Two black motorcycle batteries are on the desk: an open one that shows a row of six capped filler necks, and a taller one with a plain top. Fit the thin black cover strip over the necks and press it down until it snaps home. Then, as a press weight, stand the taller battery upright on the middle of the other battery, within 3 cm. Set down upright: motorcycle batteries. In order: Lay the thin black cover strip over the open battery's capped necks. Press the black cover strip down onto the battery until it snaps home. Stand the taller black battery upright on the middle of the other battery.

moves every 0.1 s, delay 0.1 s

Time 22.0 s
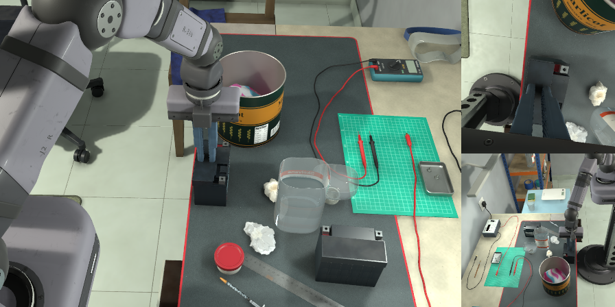C548 R489693420501600501600499496012e461572368

hold
R498497497
R498490497499500501512
R501483499500497500500
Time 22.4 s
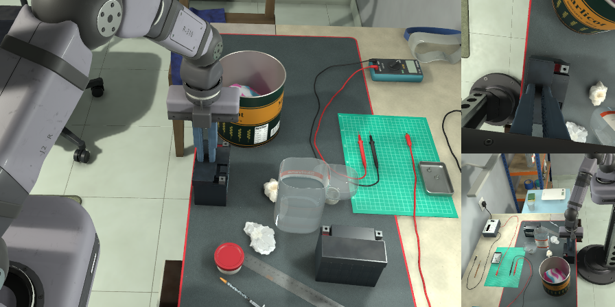C548 R489691419500600500600500496024e461571367

R504480499500492500518
R508478495500488500500
R514476491500484500516
R521476484499482501500
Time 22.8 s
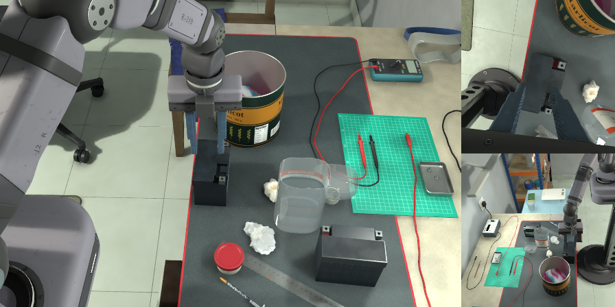C548 R492682418500600501599500510055e461566362

R527478480499482501516
R532481477500482500500
R534484474500481500516
R536486472500481500500
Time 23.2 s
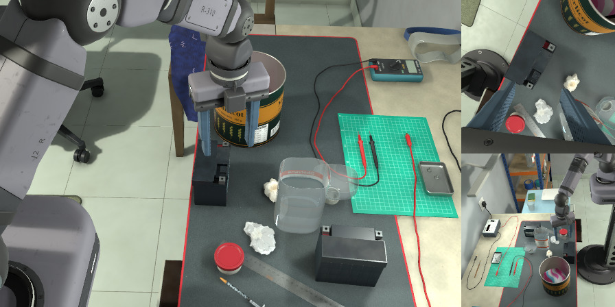C548 R506672407499600501591501541090e466563355

R539488471500482500515
R539491470499482500500
R540495469499481499511
R540498469500481499500
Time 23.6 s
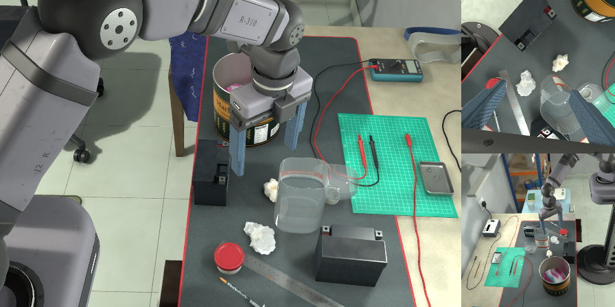C548 R524668395499600500576501565116e473563349

R539500468500481500500
R539503469499482500500
R537506471499482499500
R534510473500481499500
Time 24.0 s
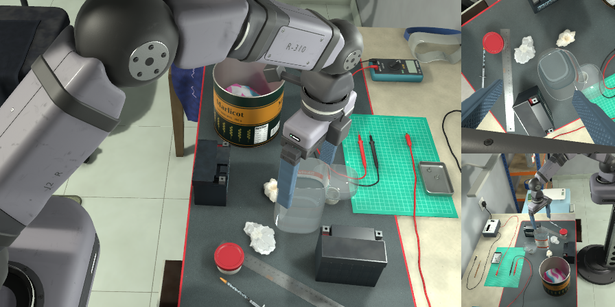C548 R541669382499600500555501583116e482569344

R531513475500481500500
R528517478500482500500
R523521481500482499500
R517524485499483499500
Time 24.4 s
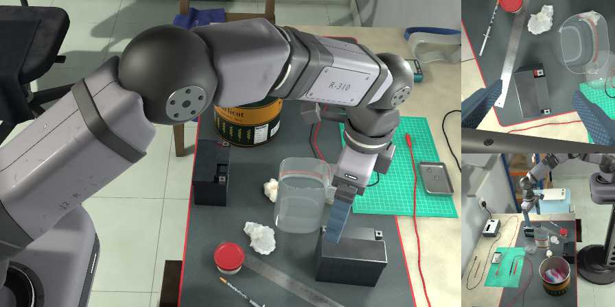C548 R552675373498600500533500594116e490577341

R511524490499486499500
R507522494500489499500
R503518497500491499500
R501511499500494500500
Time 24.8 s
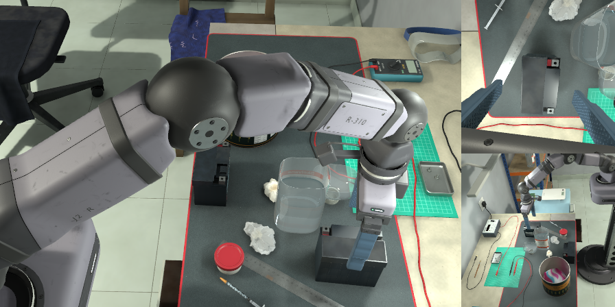C548 R557685369499600499513501599116e494583340

R500505500
hold
hold
R499501500
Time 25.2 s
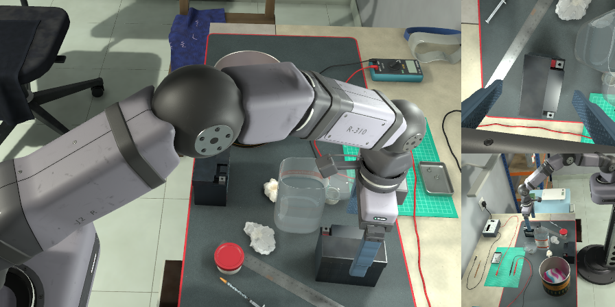C548 R557687368499600499510501600116e494584340

R499510501
R499520502
R500525503500499499500
R500524503
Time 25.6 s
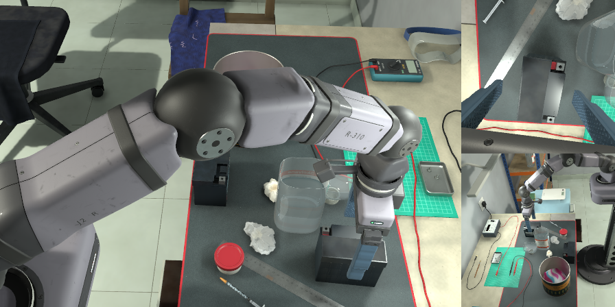C548 R556694369500600499509501600116e495588341

R499521502
R500516501501500499500
R500509501
hold
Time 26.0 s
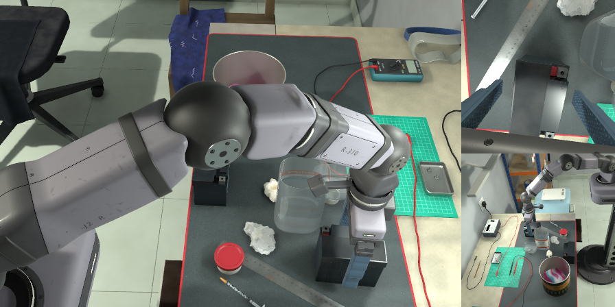C548 R556702370501600500509500600116e496591342

hold
hold
R500500500500500500460
R500500500500500500460
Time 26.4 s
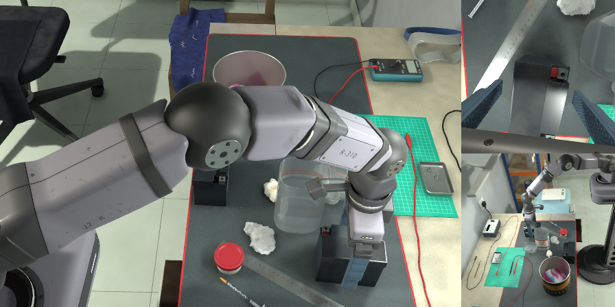C548 R556702370501600500509500600111e496591342

R500500500500500500460
R500500500500500500478
hold
hold
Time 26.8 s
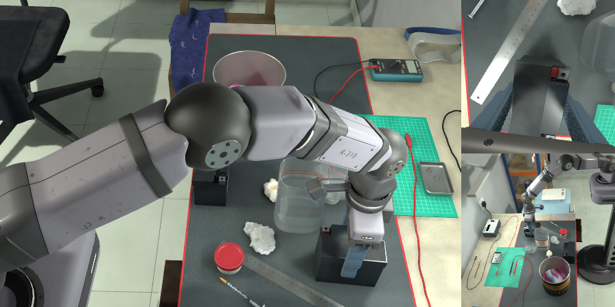C548 R556702370501600500509500600070e496591342

R500499500
R500495500
R500489499
R497477496500503500500
R495462493500508500500
R492445491500511499500
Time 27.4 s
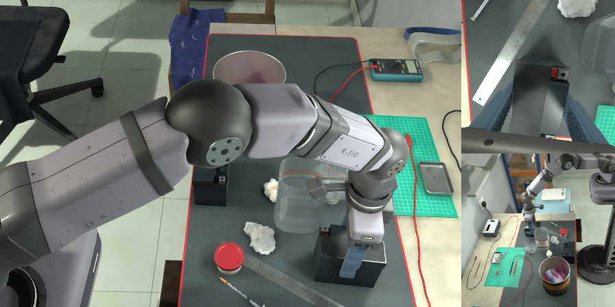C548 R555698369499600500512500599070e495585341

R487440490500513499500
R483442493500515499500
R479446497500517500500
R476448504500517500500
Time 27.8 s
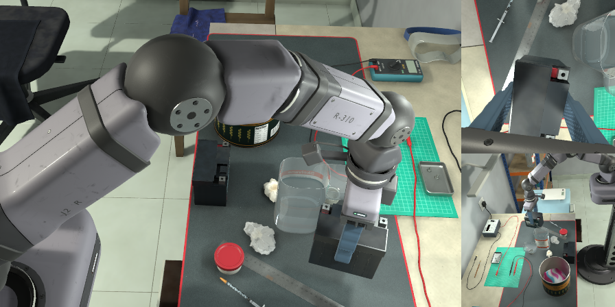C548 R549676365500600500533501594070e485568337

R474450509501517499500
R471456515501517499500
R469461519500518500500
R468468524500518500500
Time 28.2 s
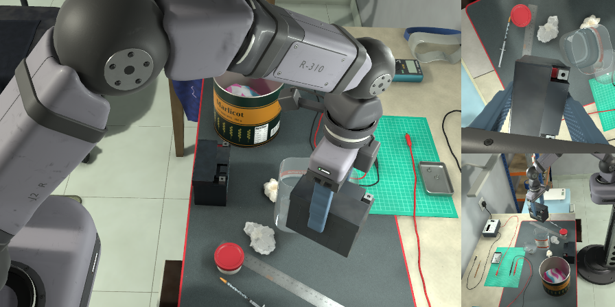C548 R535657370500600500560500580070e473557336

R467473529500517499500
R465479533500517499500
R464485536501517500500
R464492538501517500500
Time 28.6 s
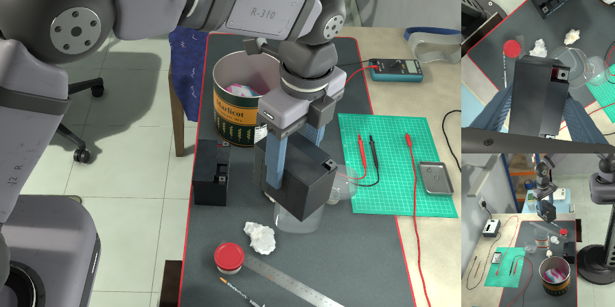C548 R520650384500600500579500561070e464552339

R466497539500518500500
R467503539500517500500
R469508539501517500500
R471513537501517500500
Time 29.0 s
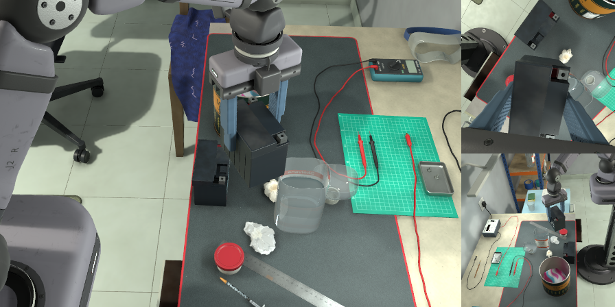C548 R507653399500600499591500541070e460553347

R473518536501518500500
R476523531500517500500
R481526526500517500500
R487525519501515500500
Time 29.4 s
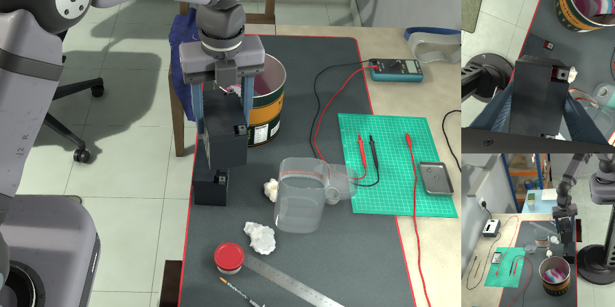C548 R496664414500600500599500516070e459560357

R491522512501512500500
R495516506500510500500
R498510503500507500500
R500503501500504500500
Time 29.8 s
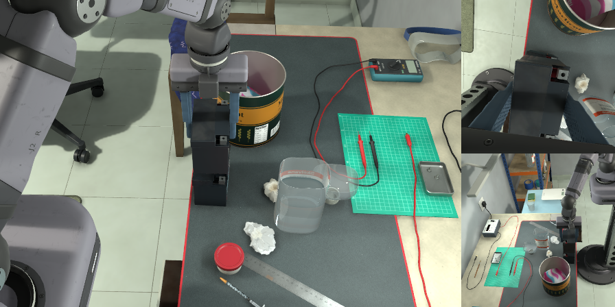C548 R492676420500600500600500497070e460565362

hold
R499493498
hold
hold
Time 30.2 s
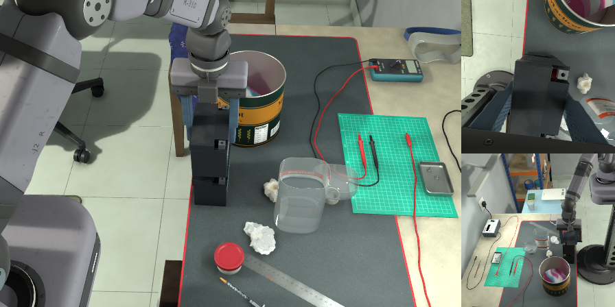C548 R492677419500600500600500495070e460565362

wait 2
R499493498
hold
R499493499
hold
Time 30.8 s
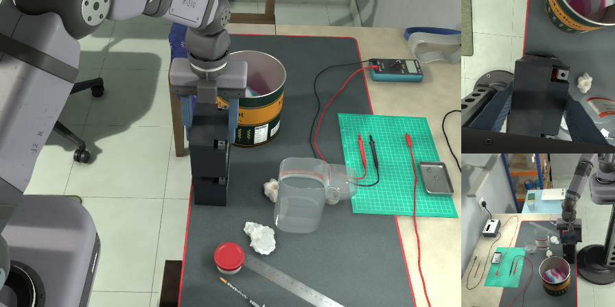C548 R492677419500600500600500495070e460565362

hold
R499498500
R500502501499500500500
R500502501
R500500500
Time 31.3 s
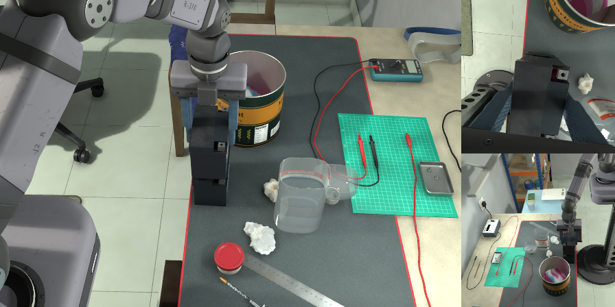C548 R492679420500600499600500495070e460567364

R499499499
R499499498
hold
hold
R500494500
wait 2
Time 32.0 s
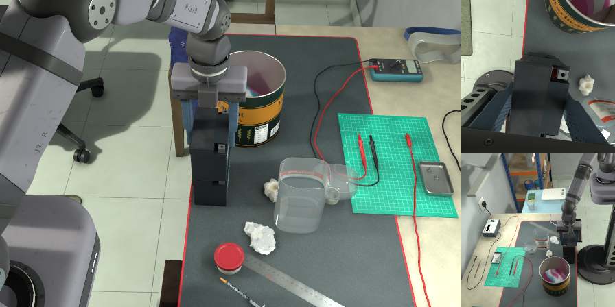C548 R492680420500600499600500495070e461568364

hold
R499494499
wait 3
R500499500500500500528
hold
hold
R499502498
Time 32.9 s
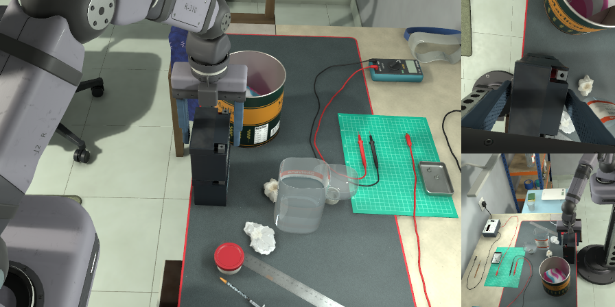C548 R492680420500600500600500495098e461568364

R499500498
R499491499
R499481499
R500470499
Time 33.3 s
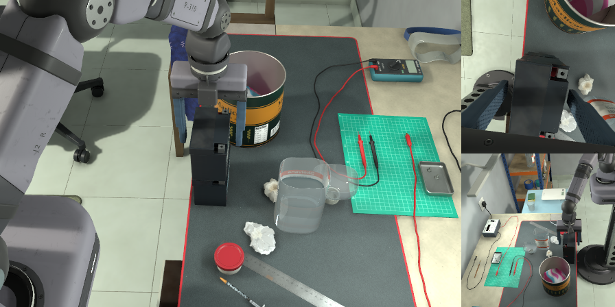C548 R492676420500600499600500495098e460566363

R500463499
R500463499
R499465500
R500471500
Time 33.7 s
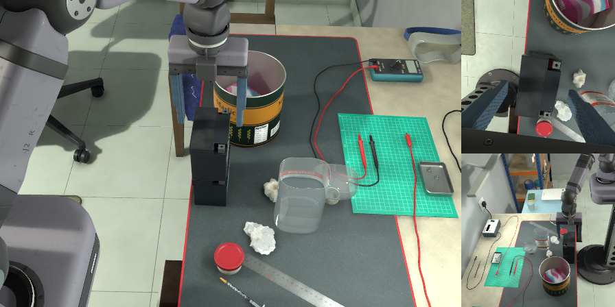C548 R492662419500600499600500495098e457560358

R500477500
R500488500
hold
hold
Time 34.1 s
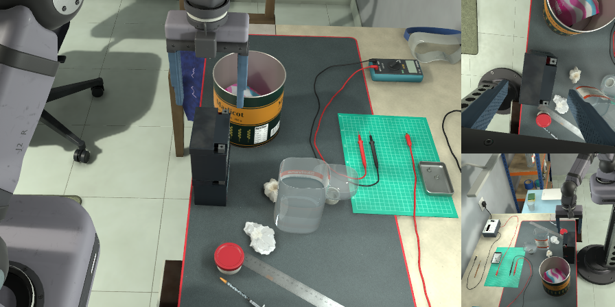C548 R492654419500600499600500495098e456559357

R500500500
hold
hold
R501500501
hold
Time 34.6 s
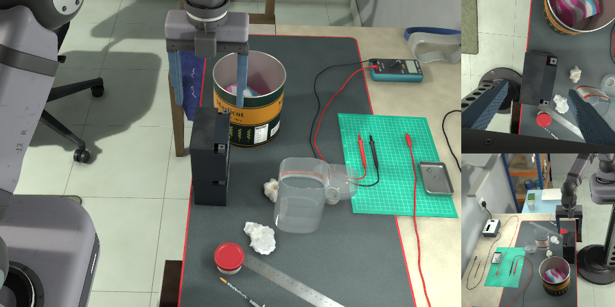C548 R492654420500600499600500495098e457559357

hold
hold
hold
hold
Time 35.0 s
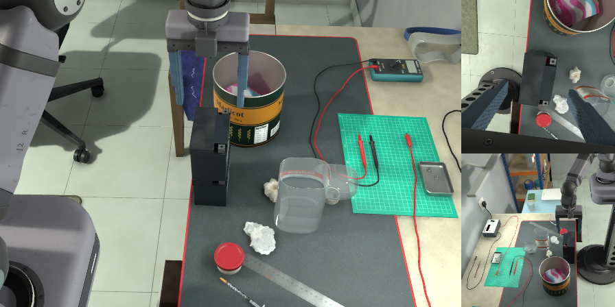C548 R492654420500600499600500495098e457559357

hold
hold
hold
hold
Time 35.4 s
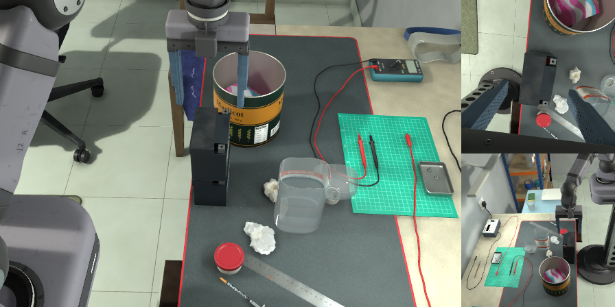C548 R492654420500600499600500495098e457559357

done
